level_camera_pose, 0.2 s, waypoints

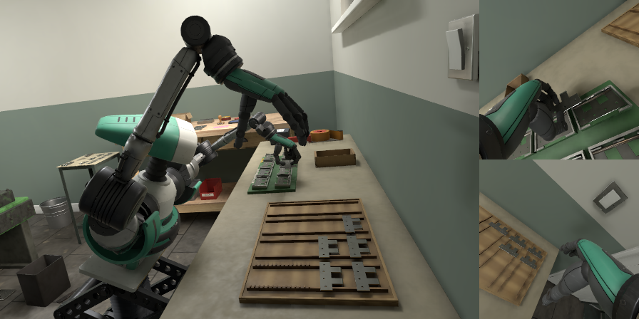R 39 130 627, -1 100 0, 99 1 -17, 96, tips 15 -12 123, 21 106 124, 4 106 125, -13 107 122, -28 104 102. L 146 393 1338, 0 100 -8, -99 1 17, 9, tips 17 -30 107, 18 -63 108, 6 -45 64, -10 -42 57, -22 -41 52. Base. Camera 1304, -3 25 97, 99 13 0
R510532407499600500599501483096t500500500i500500500m500500500r500500500l500500500 L537598584500600492401501517009t500500500i500500500m500500500r500500500l500500500 B500500500

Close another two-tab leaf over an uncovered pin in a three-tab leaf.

L539598598501600492401502516005t500499498i501504498l501501501
